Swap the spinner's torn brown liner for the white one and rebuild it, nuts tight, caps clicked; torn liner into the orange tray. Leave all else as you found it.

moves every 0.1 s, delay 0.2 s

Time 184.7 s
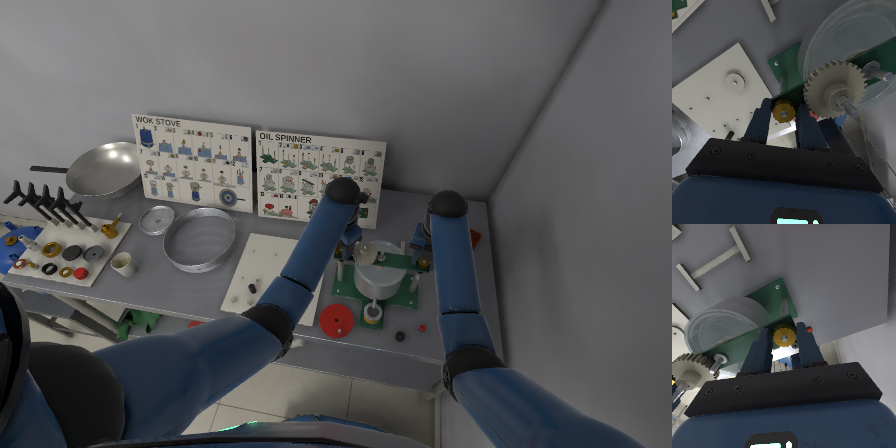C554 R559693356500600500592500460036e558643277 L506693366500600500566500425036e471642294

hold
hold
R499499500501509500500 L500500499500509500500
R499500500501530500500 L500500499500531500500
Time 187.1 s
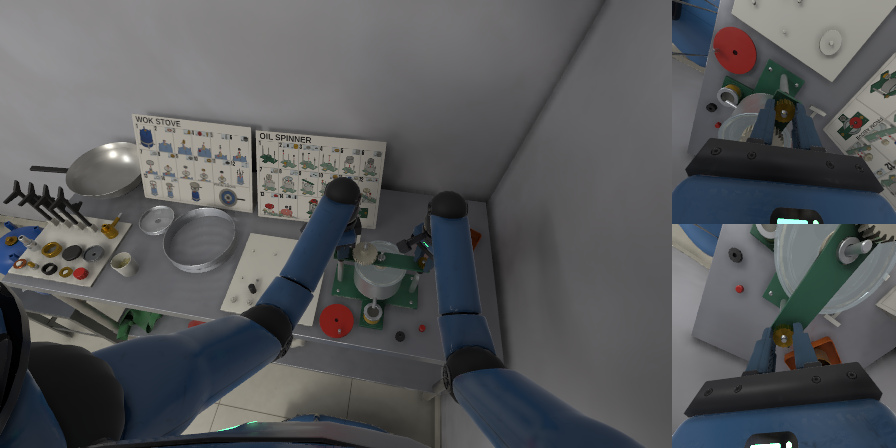C554 R559693356500600500452500588027e558644277 L506693366500600500493500600027e471642295

R500500500500555500500 L499501499500555500500
R500500500500554500500 L499501499500555500500
R499500500500554500500 L499501499500555500500
R499500500500555500500 L499501500500554500500
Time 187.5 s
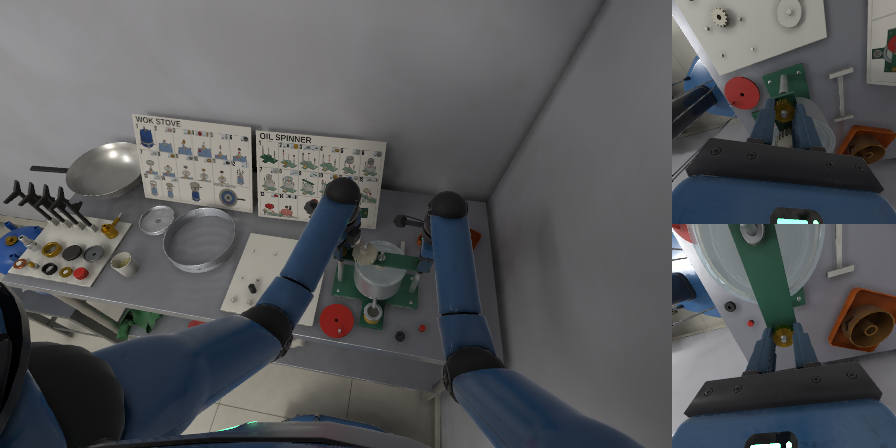C554 R559693356500600500534500594027e558644277 L506693366500600500570499571027e471642295

R499500500500546500500 L500501500500546500500
R500500500500524500500 L500500500500525500500
R499500500500507500500
hold
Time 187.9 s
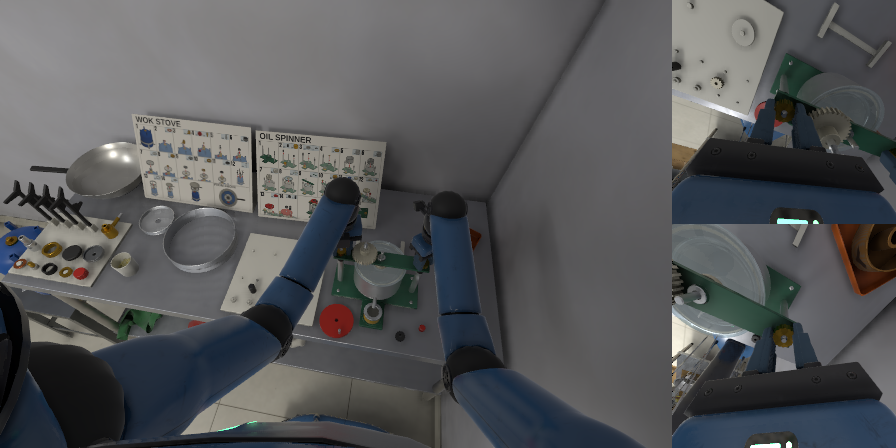C554 R559693357500600500591500542027e558644277 L506693366500600500600500500027e470642295

hold
R499500499500500500510 L500500500500500500510
R499500500500500500509 L500500500500500500509
hold
hold
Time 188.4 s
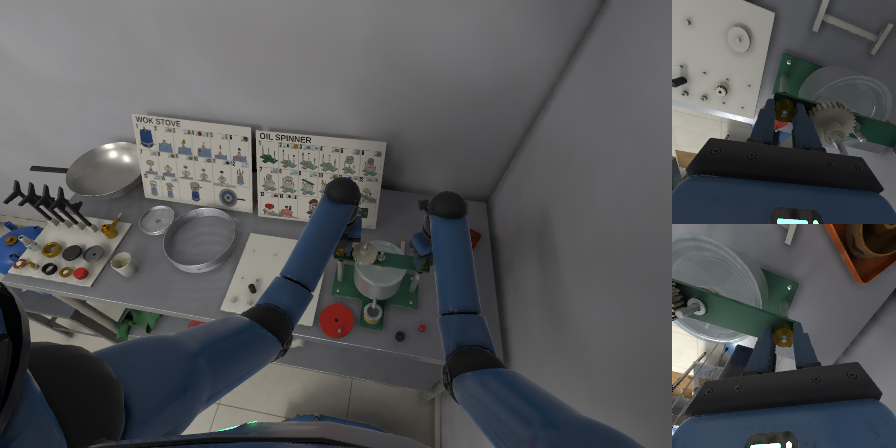C554 R559693356500600500593500536027e558644277 L506693366500600500600500494027e470642295

hold
L500500500
R500499499500491500500 L500500500500491500500
R501499499500469500500 L500499499500469500500
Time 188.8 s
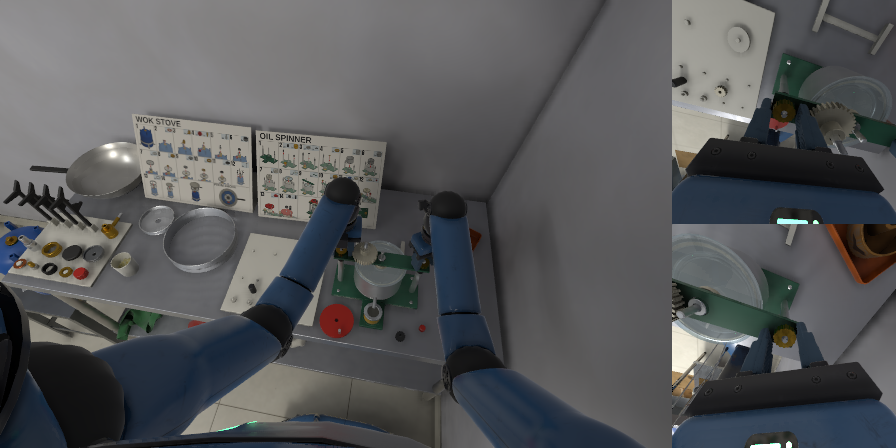C554 R559693356500600500593500536036e558644277 L506693366500600500600500494036e471642294

R501499500500452500500 L500499499500452500500
R500500500500446500500 L500500500500447500500
R500500500500445500500 L500500500500446501500
R500500500500445500500 L500500500500445501500
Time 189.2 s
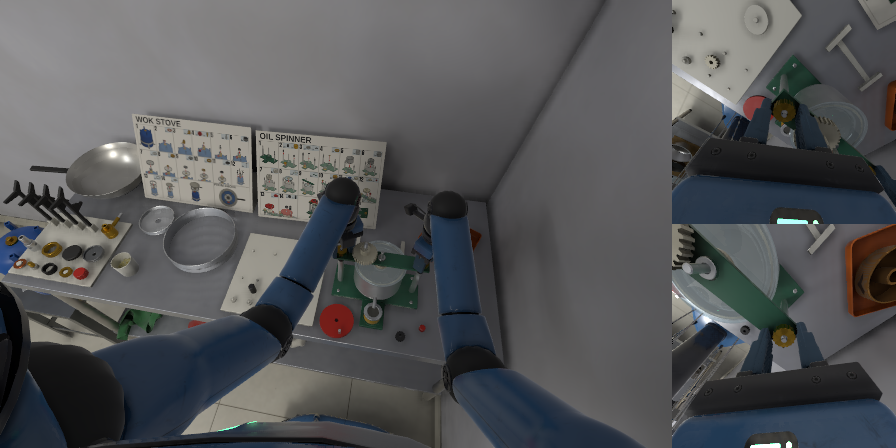C554 R559693357500600500563500578036e558644277 L506693366500600500590500545036e470642294

R500499500500445500500 L500500500500445500500
R500499499500445500500 L500499500500445500500
R500500499500446500500 L499499499500445500500
R500500500500446500500 L500500499501445500500
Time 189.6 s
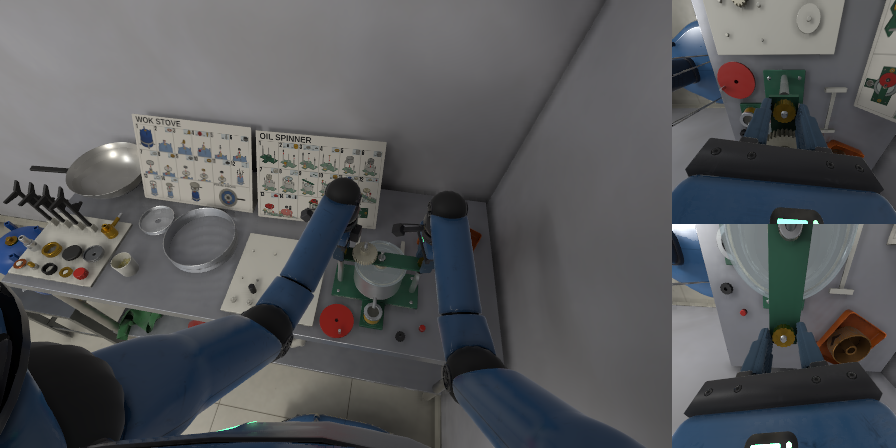C554 R559693356500600500483500598036e558644277 L506693366500600500526500597036e471642295

R500500500500445500500 L500500500500445500500
R500500500500445500500 L500500500500446500500
R500500500500446500500 L500500500500446500500
R500499500500446499500 L500499500500445500500
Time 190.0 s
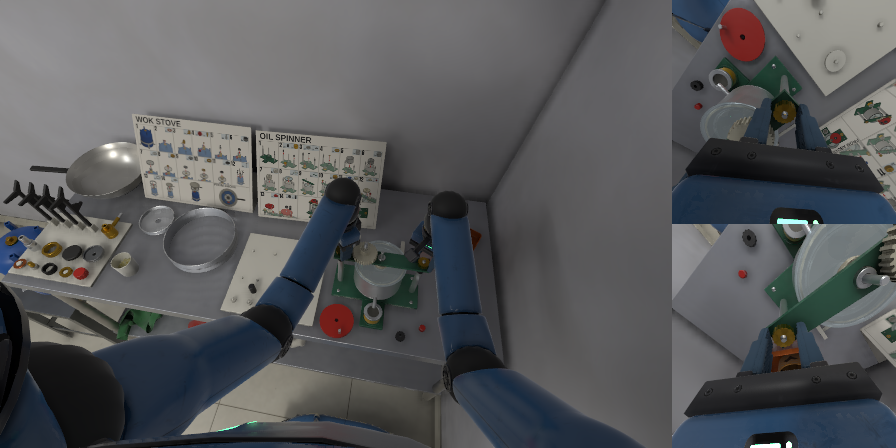C554 R560693356500600500415499553036e558644277 L506693366500600500445500583036e471642295

R500499499500445499500 L500499500500445500500
R499500499500445500500 L500500500500446500500
R499500500500445500500 L500500500500446500500
R500500500500446500500 L500499500500445500500
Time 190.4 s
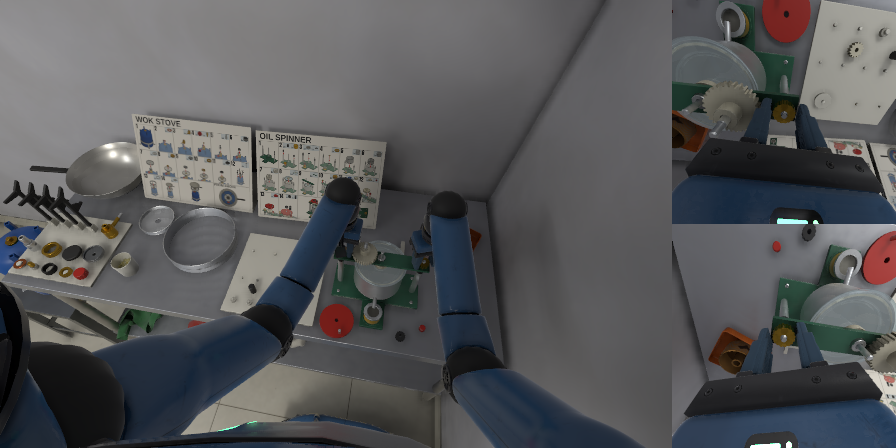C554 R559693356500600500404500471036e558644277 L506693366500600500401500514036e471642295

R500500500500446500500 L500499499500445500500
R500500500500445500500 L500500500501446500500
R500499500500445500500 L500500500501446500500
R500499500500445500500 L500500499500445500500
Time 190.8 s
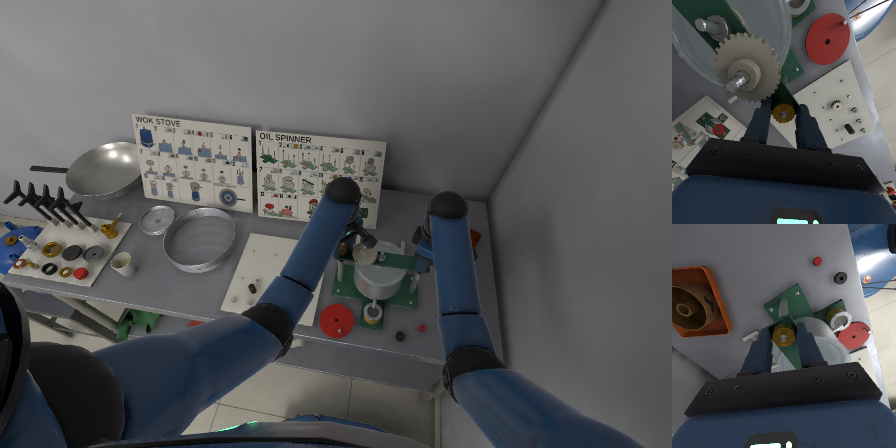C554 R559693356500600500458500409036e558644277 L506693366500600500424500435036e471642295

R500499499500445500500 L500500499500445500500
R500500499500446500500 L500499500500445500500
R500500500500446500500 L500499500500445500500
R500500500500445500500 L500500500500446500500
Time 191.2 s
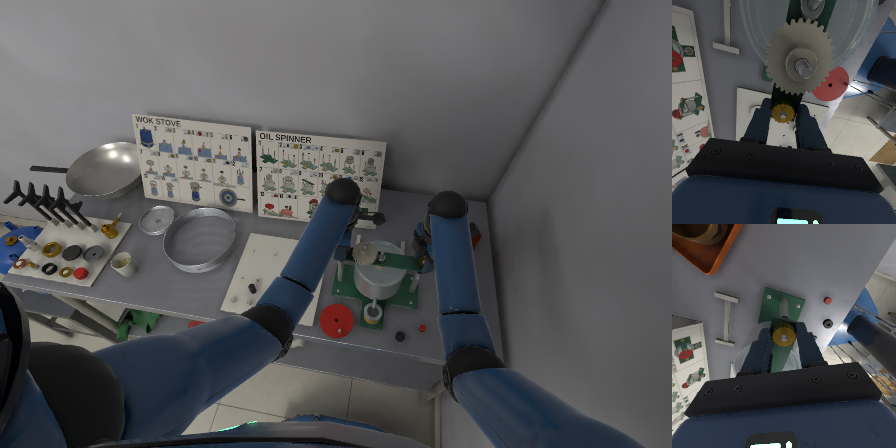C554 R559693356500600500540500409036e558643277 L506693366500600500498500400036e471642294

R500499500501454500500 L500500500500454500500
R500499500501476500500 L500500500501476500500
L500499500501493500500
hold
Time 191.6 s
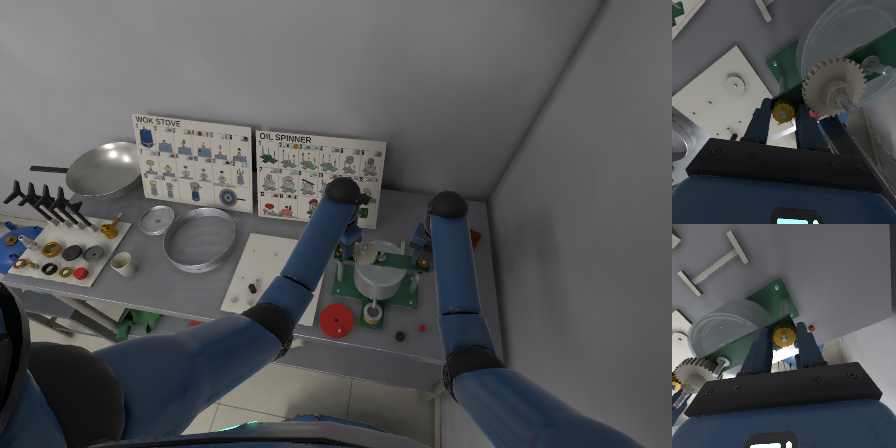C554 R559693356500600500591500458036e558644277 L506693366500600500565500424036e471642295

hold
R500500500500500500464 L500500499500501500464
hold
hold
L499500500
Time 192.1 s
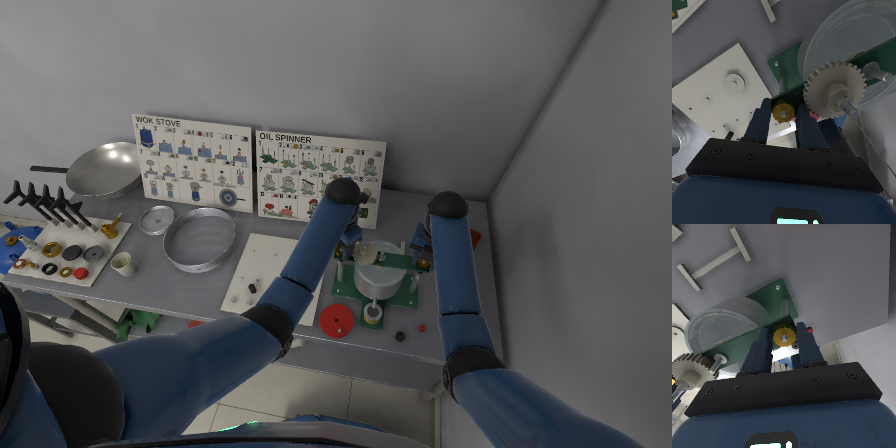C554 R559693356500600500592500460036e558644277 L506693366500600501566500425036e471642294

hold
R499500499500500500500
R499500499500508500500 L500500499499508500500
R499500499500527500500 L500500499499527500500
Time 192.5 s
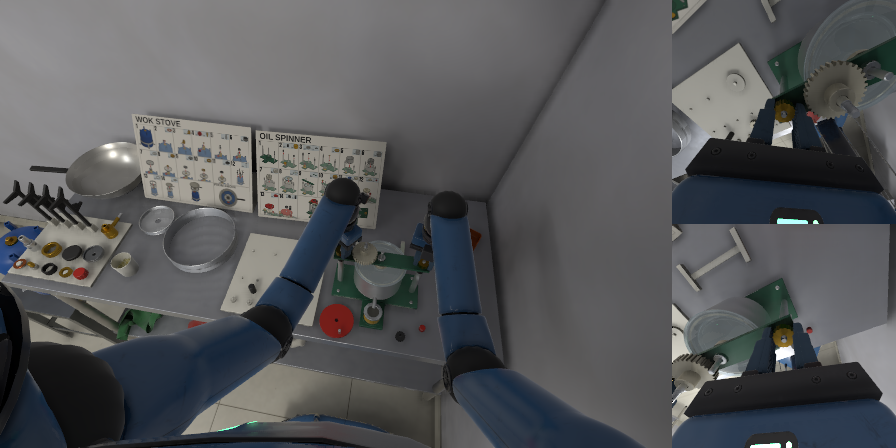C554 R560693356500600500592500460027e558644277 L506693366500600501566501425027e470642294

R499500499500543500500 L500500499500542500500
R499500499500548500500 L500500499500548500500
R499500500500549500500 L500500499499549500500
R499500500500549500500 L500500499499549500500
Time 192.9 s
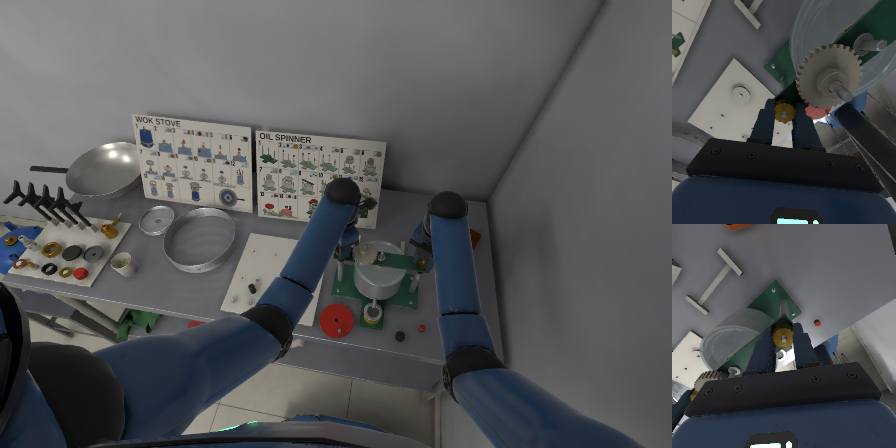C554 R560693356500600500571500429027e558644277 L505693366500600501535501406027e470642294

R499500500500549500500 L500500499500549500500
R499500500500549500500 L500500499499549500500
R499500500500549500500 L500500499499548500500
R499500500500550500500 L500500499500548500500
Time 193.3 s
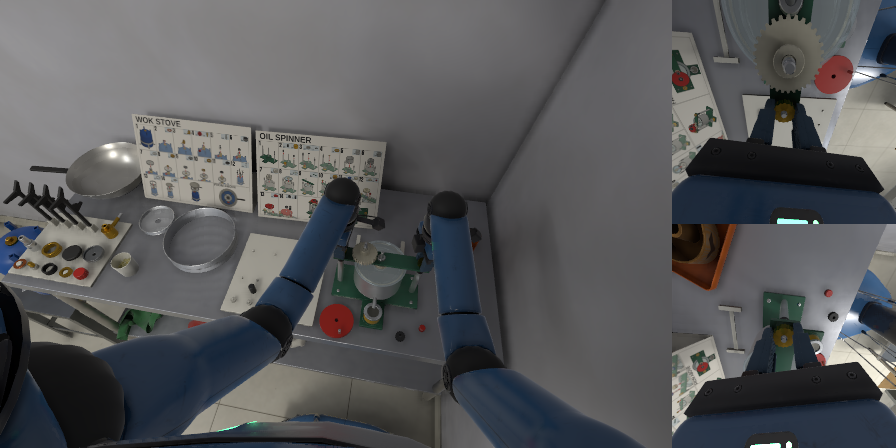C554 R560693356500600500503500400027e558644277 L505693366500600501461501408027e470642294

R499500500500550500500 L500500499500549500500
R499500500500549500500 L500500499499549500500
R499500500500549500500 L500500499500549501500
R499500500500549500500 L500500499500549501500
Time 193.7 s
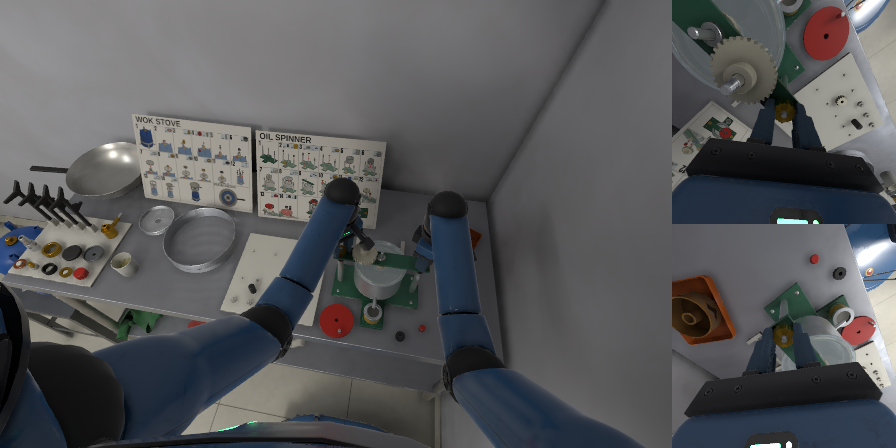C554 R560693356500600500434500425027e558644277 L505693366500600501408501460027e470642294

R499500500500545500500 L500500499499545500500
R499500500500536500500 L500500499499535500500
R499500500500528500500 L500500499499527501500
R499500500500525500500 L500500499499525501500
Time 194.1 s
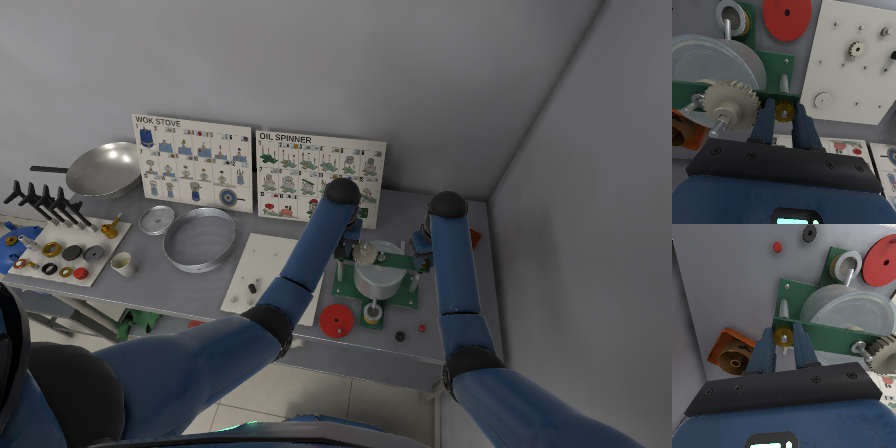C554 R560693356500600500401500488027e558644277 L506693366500600501405500531027e470642294

R499500500500522500500 L500500499500522500500
R499500500500516500500 L500500499500515500500
R499500500500510500500 L500500499500510500500
R499500500500508500500 L500500499500509500500
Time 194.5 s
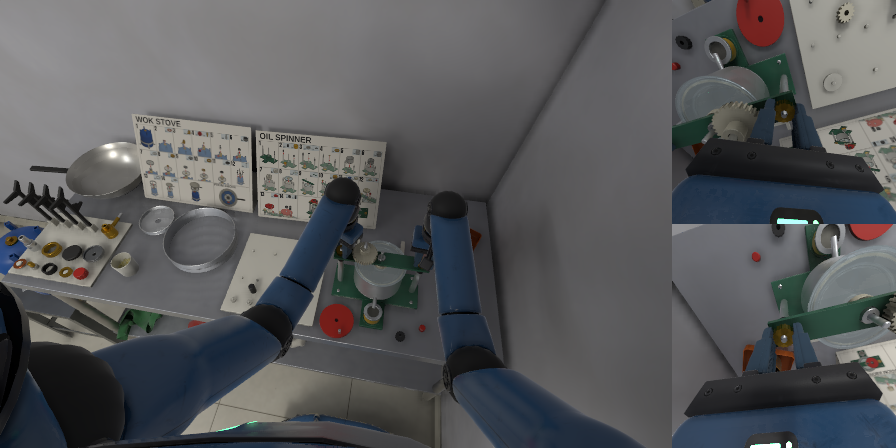C554 R559693356500600500404500527027e558644277 L506693366500600501424500565027e471642294

R499500500500509500500 L500500499500508500500
R499500500500509500500 L500500499500508500500
R500500500500511500500 L500500499500511500500
R500500500500517500500 L500500499500517500500
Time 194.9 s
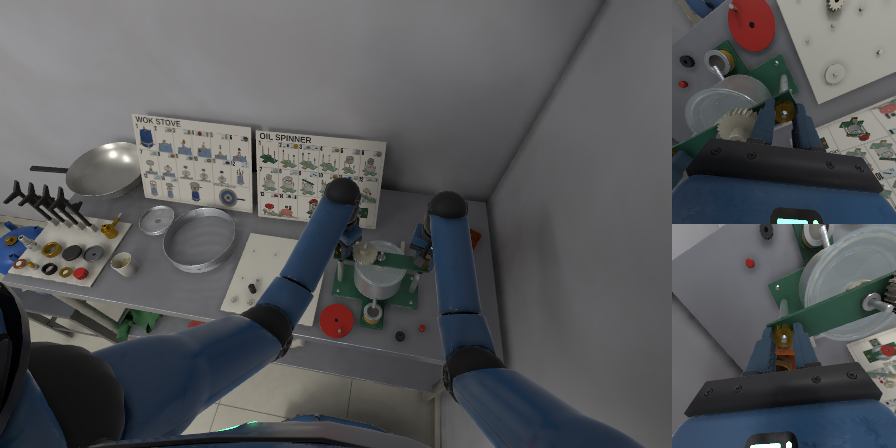C554 R559693356500600500409500541027e558644277 L506693366500600501434500575027e470642294

R500500500500523500500 L500500499500522500500
R499500500500525500500 L500500499500525500500
R499500500500523500500 L500500499500523500500
R500500500500497500500 L500500500500497500500
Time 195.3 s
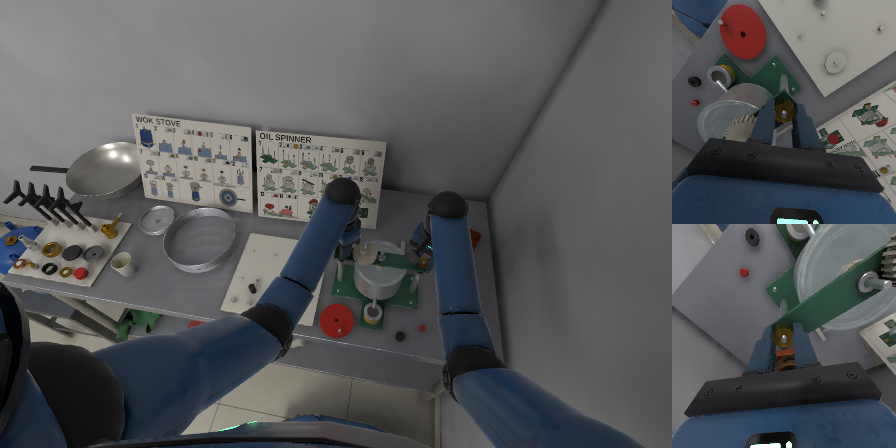C554 R560693356500600500421500562027e558644277 L506693366500600501454500589027e471642294

hold
hold
hold
hold
